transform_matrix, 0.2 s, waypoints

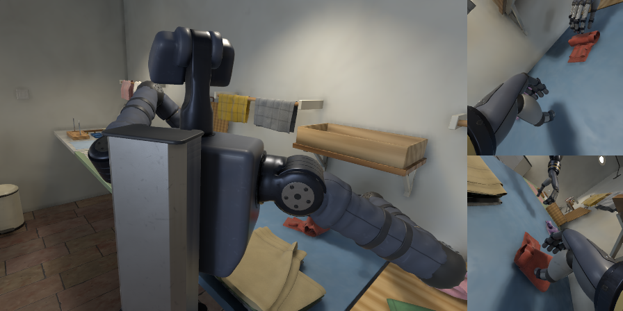R 500 -319 65, 37 26 -89, 31 87 38, 49, tips 15 15 125, 21 79 125, 4 79 125, -13 79 121, -27 81 109. L 551 15 103, 11 -14 -98, -59 79 -18, 40, tips 15 -19 124, 21 -74 126, 4 -74 125, -12 -75 122, -28 -77 109. Base. Camera -454 -217 556, 93 24 -27, 27 -96 5
right matrix: -0.876 0.312 0.369 0.500 0.420 0.869 0.263 -0.319 -0.239 0.385 -0.892 0.065; gripper: 0.049; thumb: 0.015 0.015 0.125; index: 0.021 0.079 0.125; middle: 0.004 0.079 0.125; ring: -0.013 0.079 0.121; little: -0.027 0.081 0.109
left matrix: -0.799 -0.591 0.106 0.551 -0.601 0.786 -0.143 0.015 0.001 -0.178 -0.984 0.103; gripper: 0.040; thumb: 0.015 -0.019 0.124; index: 0.021 -0.074 0.126; middle: 0.004 -0.074 0.125; ring: -0.012 -0.075 0.122; little: -0.028 -0.077 0.109
base: 0.000 0.000 0.000

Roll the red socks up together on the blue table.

right matrix: -0.866 0.324 0.380 0.499 0.460 0.814 0.355 -0.326 -0.194 0.483 -0.854 0.053; gripper: 0.048; middle: 0.004 0.078 0.125; ring: -0.013 0.080 0.121
left matrix: -0.799 -0.592 0.106 0.551 -0.601 0.786 -0.142 0.015 0.001 -0.178 -0.984 0.103
